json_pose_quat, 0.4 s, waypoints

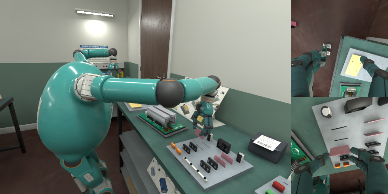R 496 -407 113, -13 0 -99, -18 -98 2, 51, tips 0 -35 146, 12 35 147, -12 32 147. L 267 403 220, -1 0 -100, 99 15 -1, 105, tips 0 62 145, 12 -61 147, -12 -61 147. Base. Camera -19 -864 482, 41 86 -31, 91 -42 2
{"right": {"position": [0.496, -0.407, 0.113], "rotation": [0.004, 0.994, -0.089, -0.067], "gripper": 0.051, "thumb": [0.000, -0.035, 0.146], "index": [0.012, 0.035, 0.147], "middle": [-0.012, 0.032, 0.147]}, "left": {"position": [0.267, 0.403, 0.220], "rotation": [0.004, -0.651, -0.759, 0.003], "gripper": 0.105, "thumb": [0.000, 0.062, 0.145], "index": [0.012, -0.061, 0.147], "middle": [-0.012, -0.061, 0.147]}, "base": [0.000, 0.000, 0.000]}

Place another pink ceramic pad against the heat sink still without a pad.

{"right": {"position": [0.448, -0.269, 0.146], "rotation": [-0.002, 0.999, -0.053, -0.006], "gripper": 0.049, "thumb": [0.000, -0.033, 0.145], "index": [0.012, 0.033, 0.147]}, "left": {"gripper": 0.106, "thumb": [0.000, 0.061, 0.145]}}
